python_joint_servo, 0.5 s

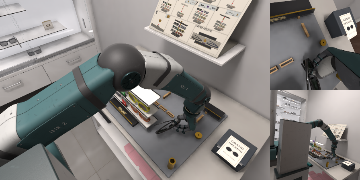R joints 104 61 73 53 58, -45 -552 60, 60 28 -75, -74 -17 -65, 4, tips 16 37 124, 21 58 124, 4 52 125. Torso joints 719. Base. Camera -238 -161 712, 55 -44 -71, -65 -76 -3
arm.servo_j([1.824, 1.063, 1.283, 0.918, 1.006])
arm.gripper.move(0.004)
arm.move_thumb(0.016, 0.037, 0.124)
arm.move_index(0.021, 0.058, 0.124)
arm.move_middle(0.004, 0.052, 0.125)
torso.move(0.719)
base.move(0.000, 0.000, 0.000)

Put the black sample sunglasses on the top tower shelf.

arm.servo_j([1.830, 1.037, 1.281, 0.946, 1.004])
arm.gripper.move(0.000)
arm.move_thumb(0.015, 0.042, 0.123)
arm.move_index(0.021, 0.056, 0.124)
arm.move_middle(0.005, 0.048, 0.123)
